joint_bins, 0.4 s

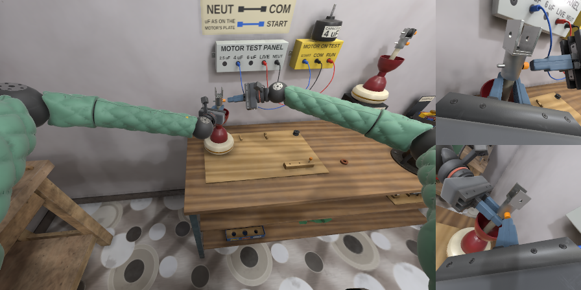R joints 73 54 -76 100 138 -32 66, 856 -141 304, 29 92 -26, 64 1 77, 0. L joints 93 28 -111 110 -12 -58 -70, 861 -89 266, 90 -42 -9, -42 -91 0, 21. Torso joints 701. Base. Head -6 41. Camera 148 -11 667, 74 -7 -67, -10 -99 0

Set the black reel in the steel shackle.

129 126 127 128 125 130 131 0 128 128 128 128 128 128 128 25 128 128 128 128 128 128
